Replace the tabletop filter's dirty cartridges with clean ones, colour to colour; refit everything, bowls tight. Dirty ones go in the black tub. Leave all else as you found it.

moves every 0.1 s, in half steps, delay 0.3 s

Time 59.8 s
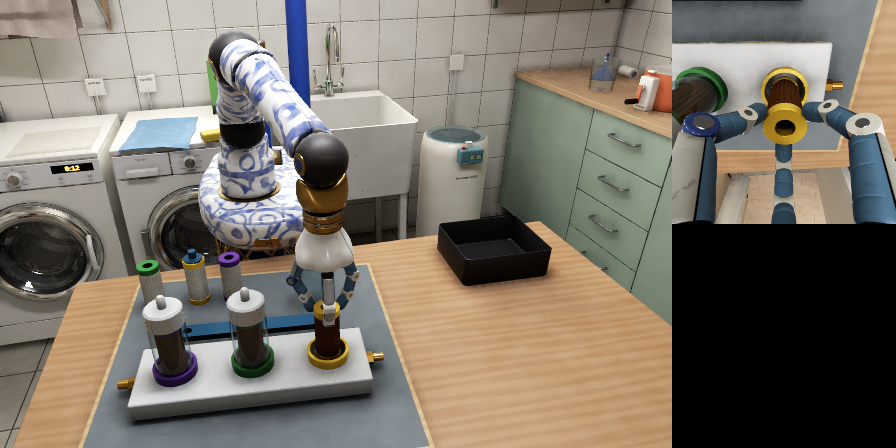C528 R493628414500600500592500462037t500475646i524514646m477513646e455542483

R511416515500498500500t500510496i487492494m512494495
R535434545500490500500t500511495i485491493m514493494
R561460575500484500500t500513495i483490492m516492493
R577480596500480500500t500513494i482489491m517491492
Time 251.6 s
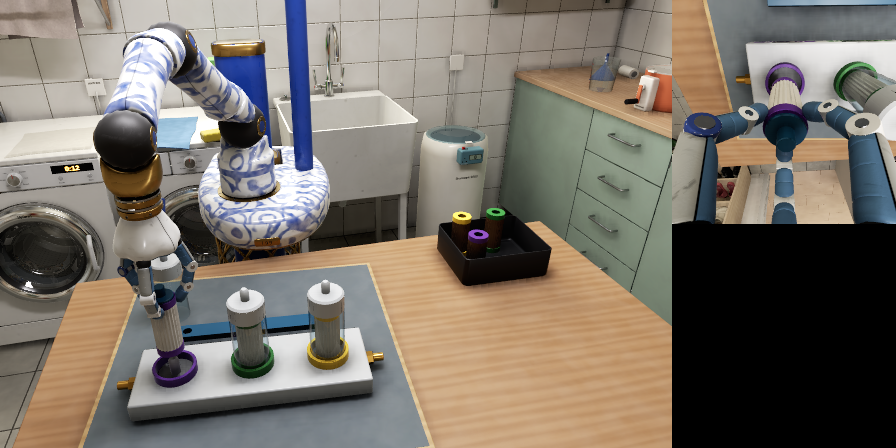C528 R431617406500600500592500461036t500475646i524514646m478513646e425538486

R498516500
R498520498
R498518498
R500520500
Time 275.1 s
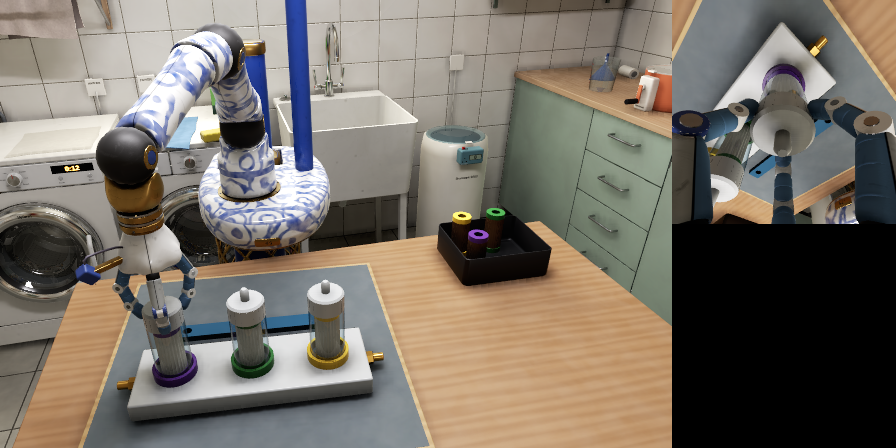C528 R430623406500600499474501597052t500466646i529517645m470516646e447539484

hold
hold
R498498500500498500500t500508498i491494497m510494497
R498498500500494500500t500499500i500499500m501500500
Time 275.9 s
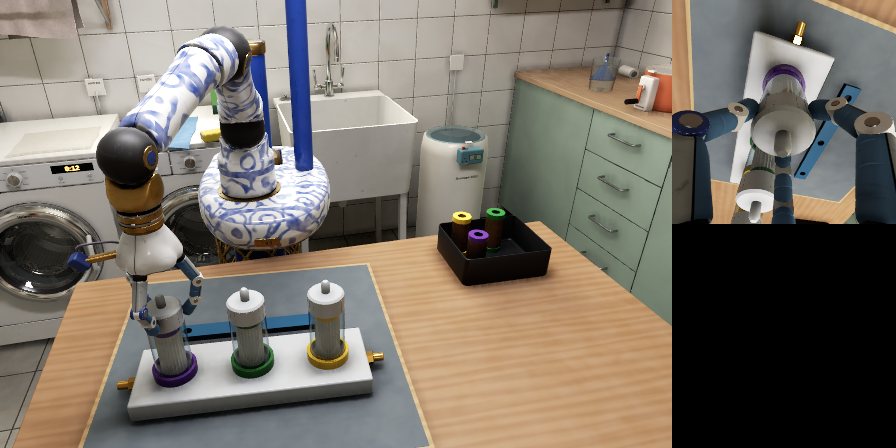C528 R430622406500600499509501600055t500464646i529518646m469517646e449540483

R500498502500412500500t500496500i503501500m498502500
R500498500500394500500i503501500m497502500
R500498500500386502500i503501500m498502500
R500498500500386502500t500499500
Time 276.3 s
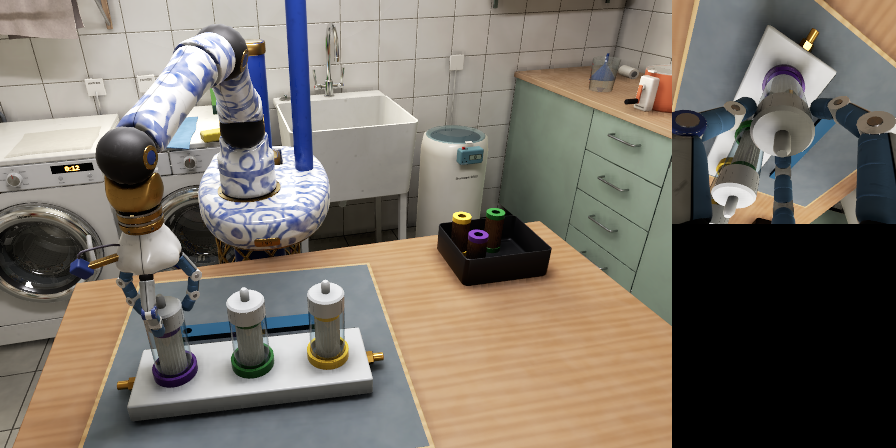C528 R430622406500600499477501597059t500462646i531519646m467518646e448540484

R500498502502386500500i502501500m499501500
R500500500502386500500i502501501
R500500500500386500500m499501500e472496504
R500498500500386500500
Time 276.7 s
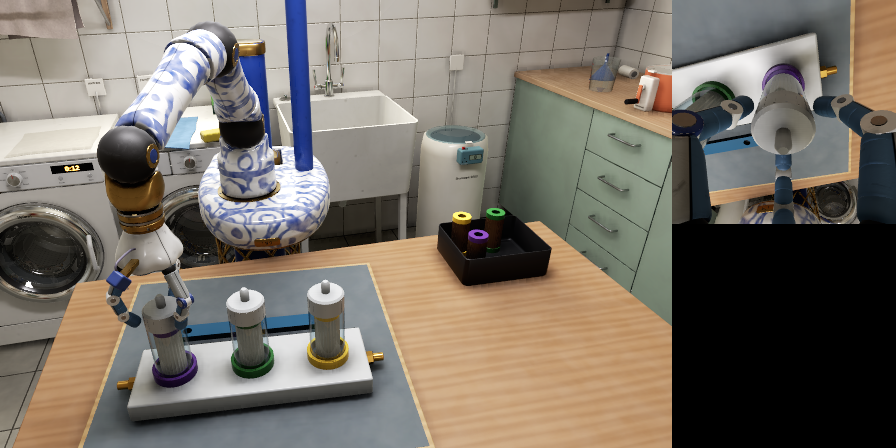C528 R430622406500600500413500550065t500459646i534520646m465520646e444538484

R500500502500386500500
R500502500500386500500
R500500500500386500500
R500498500500386500500
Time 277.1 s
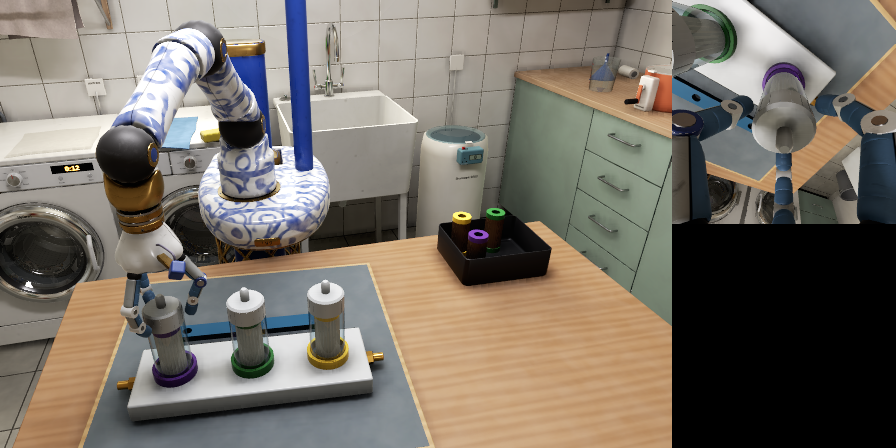C528 R430622406500600500405500469067t500459646i536521647m464520646e439538485

R500500500500386502500
R500500500502386502500
R500500500502386500500
R500500500502386500500
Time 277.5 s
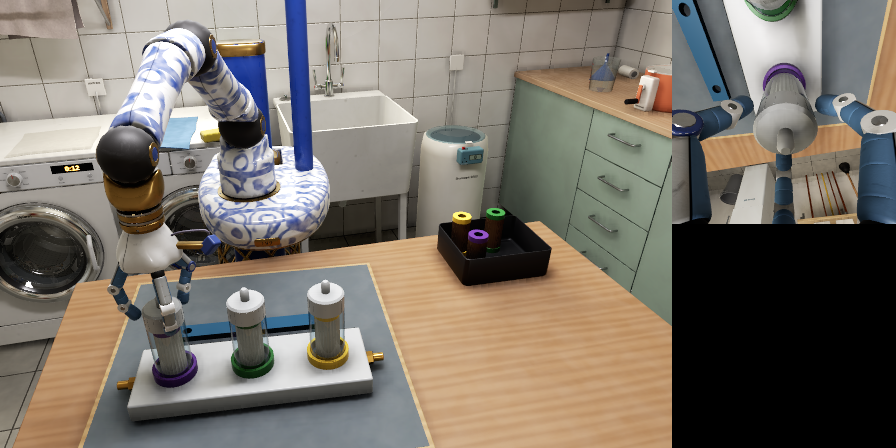C528 R431622406500600500460500409067t500459646i536521647m464521646e434538485

R500500502500386500500
R500500502500384500500e472504502
R500500500500384500500
R500500500502386502500
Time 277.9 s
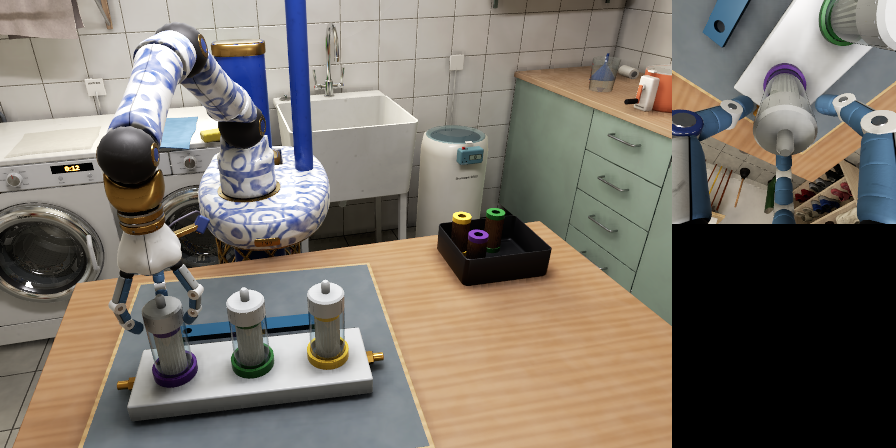C528 R431622406500600500541500409067t500459646i536521647m464521646e430539485

R500500500502386502500
R502500500500386500500
R500500500500386500500
R500498500502386500500
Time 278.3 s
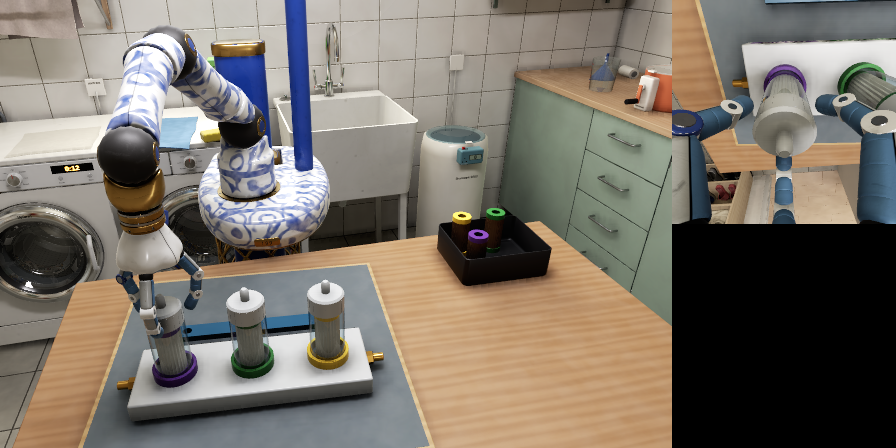C528 R431622406500600500595500470067t500459646i536521647m464521646e425540485

R500500500502386500500
R500502500500386500500e472512500
R500500502500386500500
R500500502500390500500
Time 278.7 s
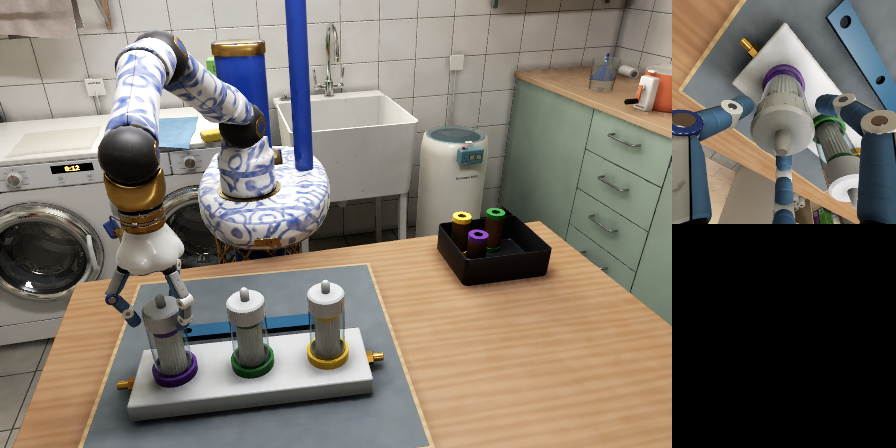C528 R431622406500600500586500550067t500459646i536521647m464521646e421542485

R500500500500402500500
R500500500500422502500
R500500500500454500500
hold
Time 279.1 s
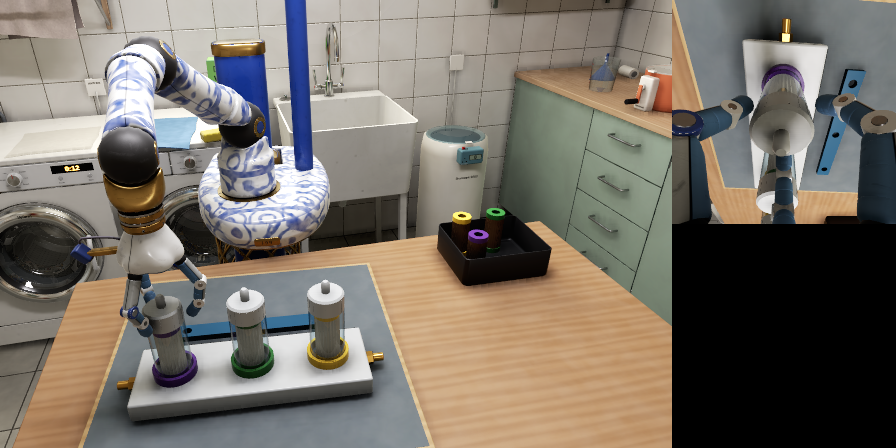C528 R431622406500600500523500597067t500459646i536521647m464521646e415544485

R500498500500498500500
hold
hold
hold
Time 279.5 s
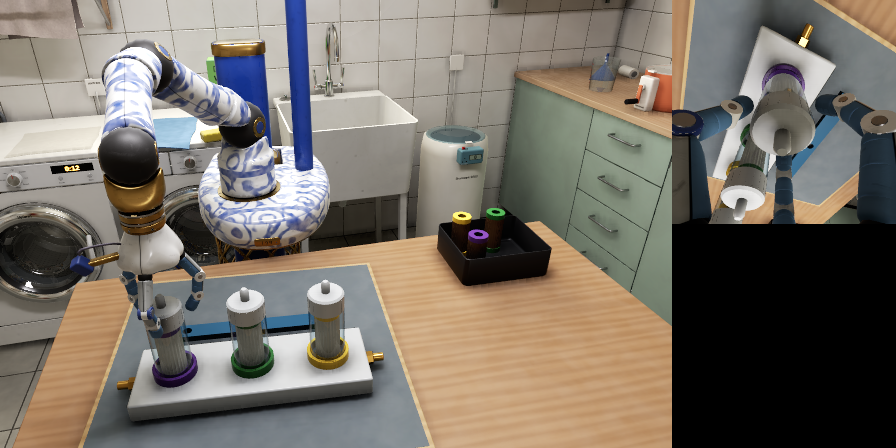C528 R432622406500600500494500600067t500459646i536521647m464521646e414545485

Rt500505500i495497500m505498500
R500500500t500510500i490494500m509495500
Rt500511500i489494500m510494500
Rt500501500i497499499m502499500
Rt500512495i485491493m514492494
Rt500524490i472483484m528484485
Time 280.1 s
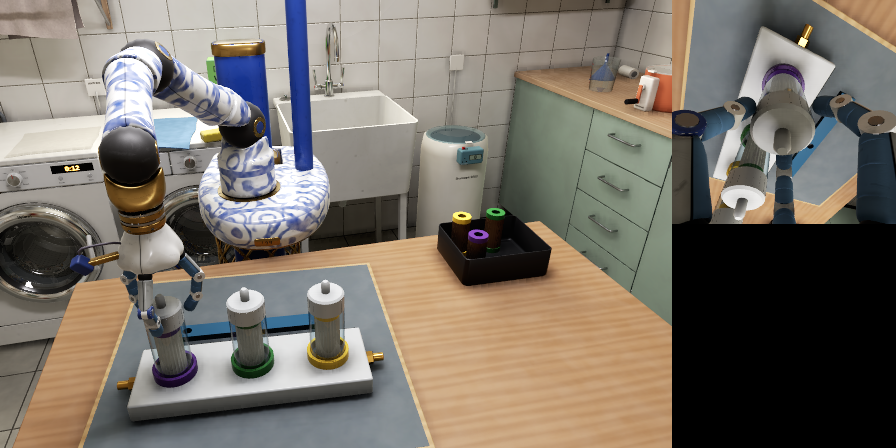C528 R432622406500600500495500600058t500463646i532518647m468519646e414545485

Rt500529487i467480480m533481480
Rt500528488i468481482m532481482
R500498502500516500500
R500498502500546500500
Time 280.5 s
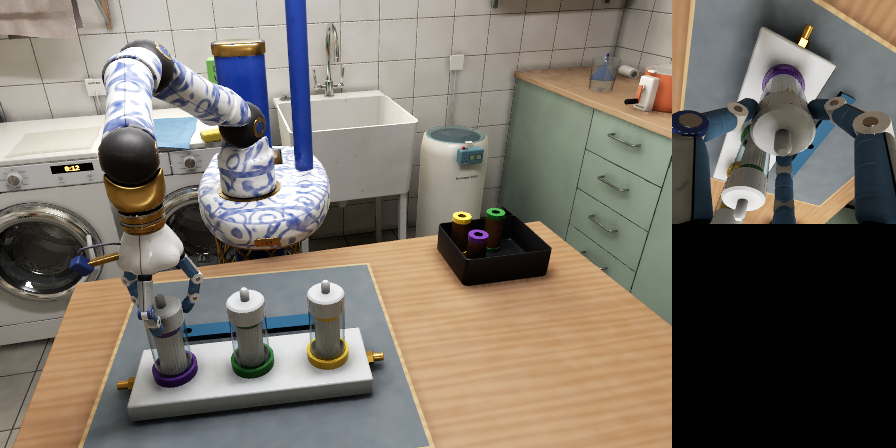C528 R431623406500600500495500600051t500465646i528516646m471517646e414545485

R500498502500578500500m531480482
R500498500500604500500
R500498500500618500500
R498498500500620500500
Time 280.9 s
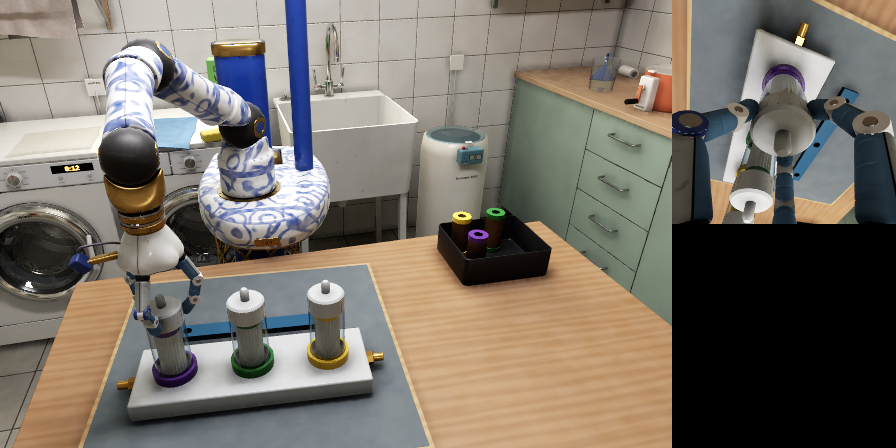C528 R431623406500600500509500600051t500466645i528516645m472517645e415545485

R498498502498620500500e516490501
R498498502498620500500
R498498502500620500500
R498498502500620500500
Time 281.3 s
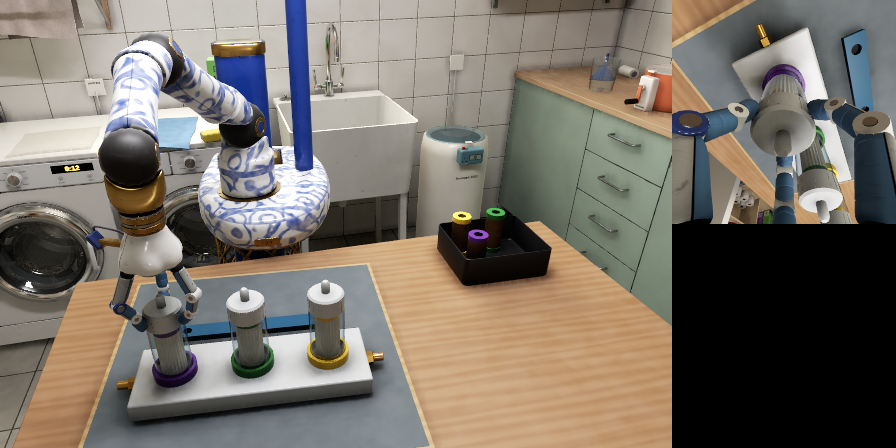C528 R431623406500600500578500562051t500466645i528516645m472517645e419542485

R498498502498620500500
R498498502498620500500
R498498502500620500500
R498498502500620500500
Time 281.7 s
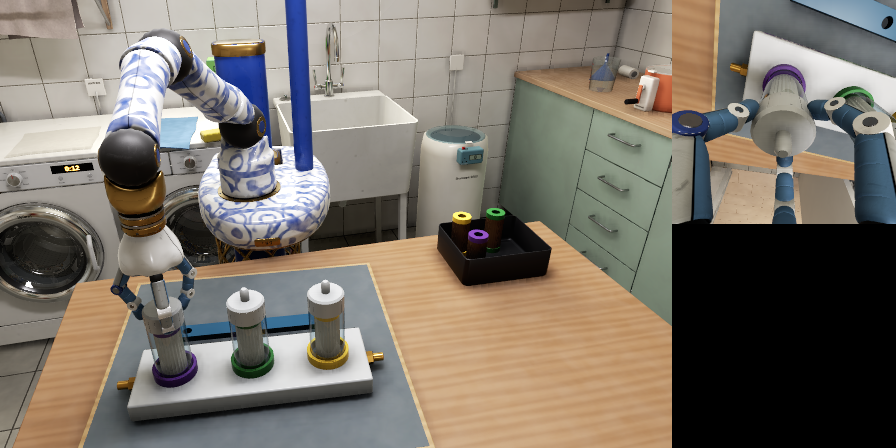C528 R431623406500600500598500480051t500466645i528517645m472517645e423541485

R498498502498620500500m531478482
R498498502498620500500
R498498502500620500500
R498498502500620500500
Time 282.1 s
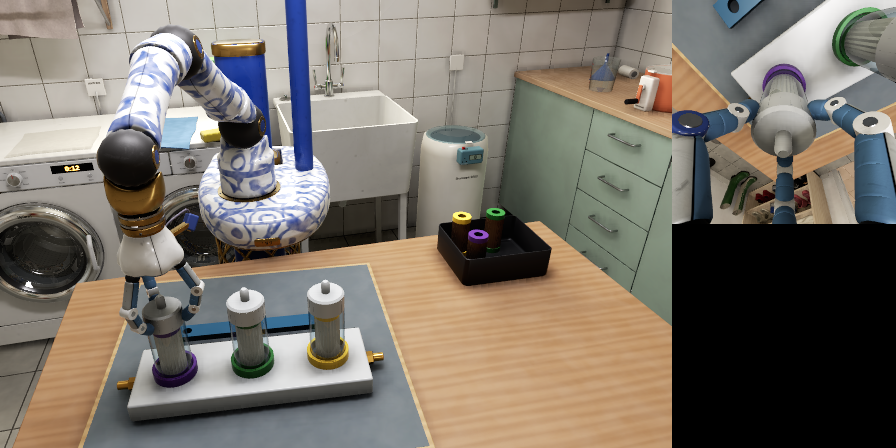C528 R431623406500600501547500412051t500466645i528517645m472518645e429539485

R498498502500620500500
R498498502500620500500
R498498502500620500500
R500498502500620502500
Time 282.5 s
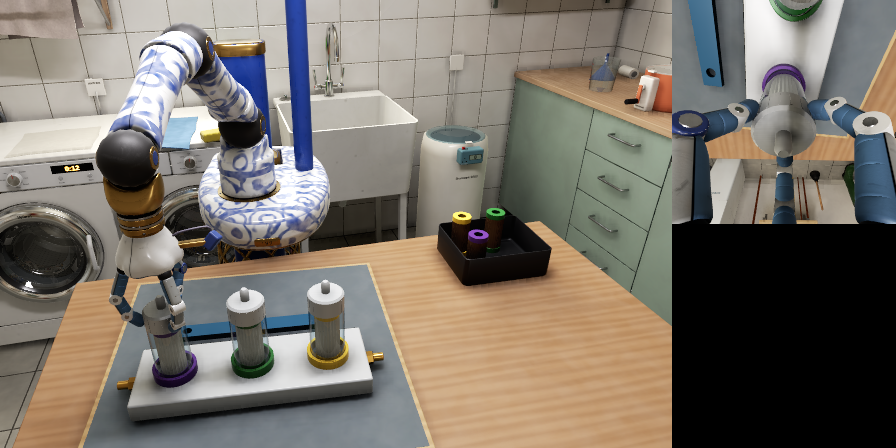C528 R431623406500600500463501407051t500466645i528517645m472517646e434539484

R500498502500620502500
R500498502498620500500
R498498502498620500500e516498501
R498498502500618500500
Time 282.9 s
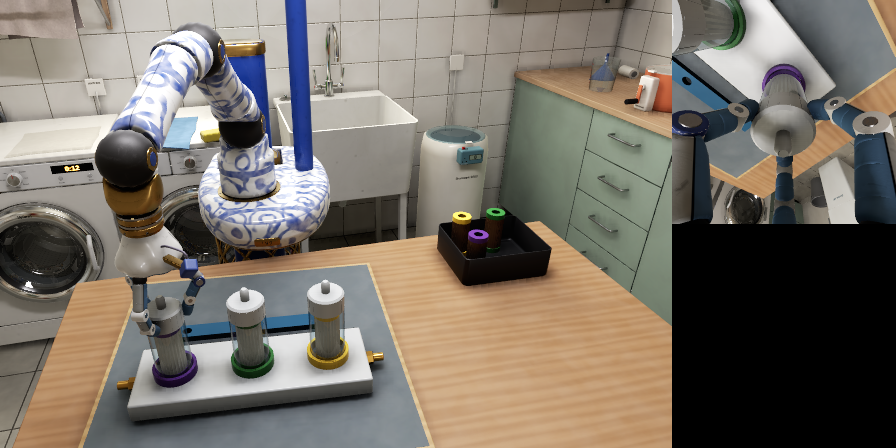C528 R431623406500600501405500470051t500466645i528516645m472517646e439539484

R500498502500610500500
R500498502500594500500
R500498500500578500500
R500498500500566500500m530478482
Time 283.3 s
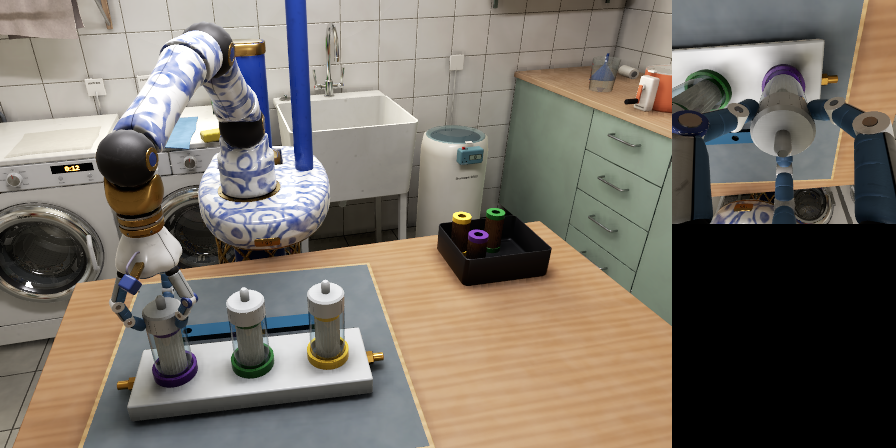C528 R430623406500600500415500553051t500466645i528516645m472517645e443539484

R498498500500556500500
R498498500500546500500
R498498500500532500500
R498498500500516500500m528475482
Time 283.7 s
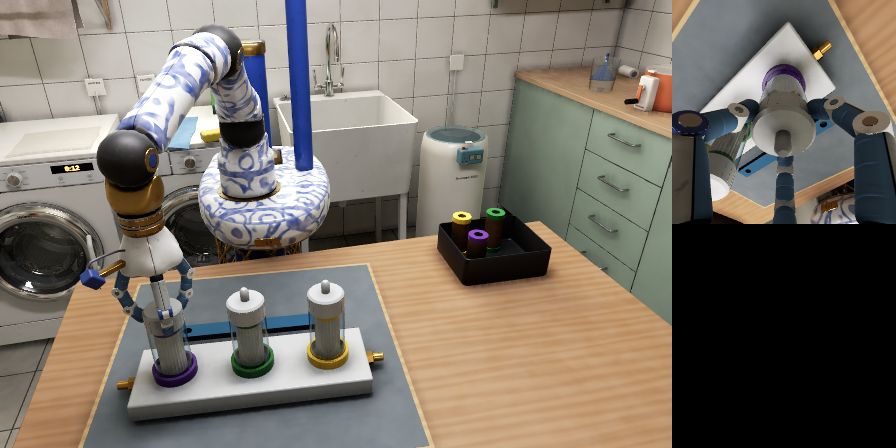C528 R430623406500600500460500592051t500466645i529515645m472518645e446539483

Ri465486482m526473482
hold
Ri464487482m525472482
R498498500t500514496i481493493m515487493
